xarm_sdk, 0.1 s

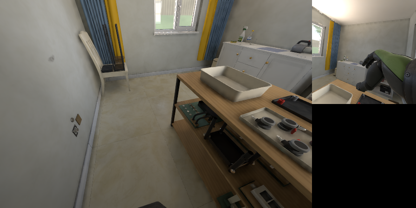R 591 -211 1282, 73 20 -65, 66 -46 60, 59, tips 15 10 124, 24 84 125, 6 84 125, -10 40 66. Base. Head 31 39. Camera 124 44 1176, 67 40 -63, 51 -86 0
arm.set_servo_cartesian([590.7, -211.4, 1281.6, 137.3, -28.0, 78.5])
arm.set_gripper_position(519)
arm.move_thumb(15.1, 10.3, 124.2)
arm.move_index(23.6, 83.6, 125.2)
arm.move_middle(6.3, 84.2, 124.8)
arm.move_ring(-10.0, 40.2, 65.9)
base.move(0.0, 0.0, 0.0)
head.move(30.8, 38.8)

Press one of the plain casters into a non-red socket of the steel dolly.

arm.set_servo_cartesian([589.9, -212.1, 1281.5, 137.3, -27.9, 78.4])
arm.set_gripper_position(521)
arm.move_thumb(14.5, 9.9, 124.1)
arm.move_index(23.8, 83.6, 125.0)
arm.move_middle(6.3, 84.4, 124.8)
arm.move_ring(-9.9, 40.2, 66.0)
base.move(0.0, 0.0, 3.1)
